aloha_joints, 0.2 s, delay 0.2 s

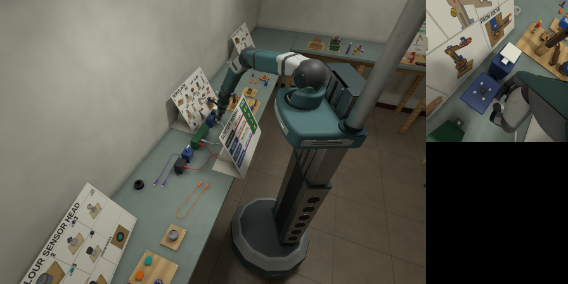R joints 59 94 60 15 59, 380 -463 32, 37 40 -84, -32 -79 -52, 0, tips 13 35 106, 19 54 109, 6 45 63. Torso joints 943. Base. Camera 429 767 1043, -2 -72 -70, -100 3 0
[1.029, 1.641, 1.052, 0.262, 1.036, 0.00, 0.013, 0.035, 0.106, 0.019, 0.054, 0.109, 0.006, 0.045, 0.063, 0.943, 0.000, 0.000, 0.000]

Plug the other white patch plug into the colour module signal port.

[1.030, 1.638, 1.055, 0.257, 1.025, 0.00, 0.020, 0.052, 0.094, 0.024, 0.032, 0.092, 0.006, 0.045, 0.063, 0.943, 0.000, 0.000, 0.002]
